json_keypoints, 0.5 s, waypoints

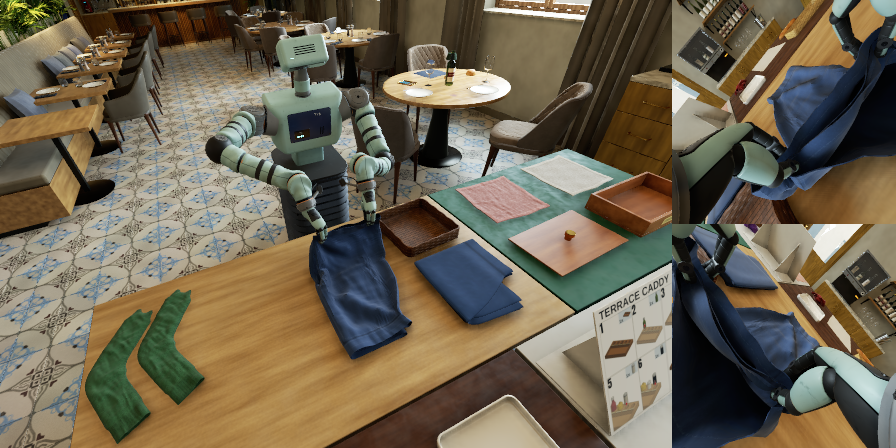R 595 -140 117, -4 -1 -100, 98 20 -4, 0, tips 14 36 103, 18 48 105, 5 48 105. L 584 46 119, -4 1 -100, -100 9 4, 0, tips 19 -38 103, 18 -47 105, 6 -43 104. Base. Camera 1432 -350 853, -75 24 -62, 35 93 -6
{"right": {"points": [599.6, -139.1, 236.7, 585.0, -141.9, 117.2, 604.5, -137.9, 116.4], "thumb": [14.2, 36.4, 102.5], "index": [17.9, 48.1, 105.2], "middle": [5.0, 47.6, 105.0]}, "left": {"points": [588.5, 45.1, 238.7, 573.9, 47.0, 119.2, 593.8, 45.2, 118.4], "thumb": [19.3, -38.0, 102.7], "index": [17.7, -47.4, 105.1], "middle": [5.7, -43.2, 103.7]}, "base": [0.0, 0.0, 0.000]}

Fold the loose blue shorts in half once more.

{"right": {"points": [597.7, -139.4, 237.6, 583.1, -142.3, 118.1, 602.7, -138.3, 117.3], "thumb": [17.8, 66.6, 83.4], "index": [16.6, 24.7, 93.0], "middle": [3.9, 36.2, 99.3]}, "left": {"points": [586.6, 45.0, 239.7, 572.0, 46.9, 120.2, 591.9, 45.1, 119.4], "thumb": [17.8, -67.7, 83.0], "index": [16.5, -24.2, 92.6], "middle": [4.1, -34.5, 98.2]}, "base": [33.8, 0.6, 0.000]}
